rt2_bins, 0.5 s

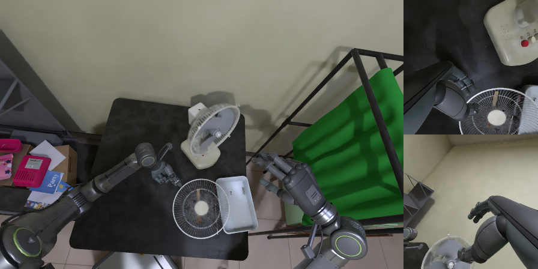R 651 56 533, 0 78 -63, 0 63 78, 75, tips 18 9 148, 28 102 149, 8 102 149, -12 47 79, -26 46 71. L 525 265 78, 16 -87 -47, -9 -49 87, 26, tips 18 -34 148, 28 -78 149, 7 -77 149, -12 -48 79, -26 -46 71. Camera 347 78 1097, 38 27 -88, 75 -65 12

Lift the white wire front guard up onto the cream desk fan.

0 128 128 128 128 128 128 87 128 128 128 128 128 128 128 128 128 128 128 128 128 128 128 131 111 108 128 128 128 197 128 128 128 128 128 128 128 128 128 128 128 128 128 128 128
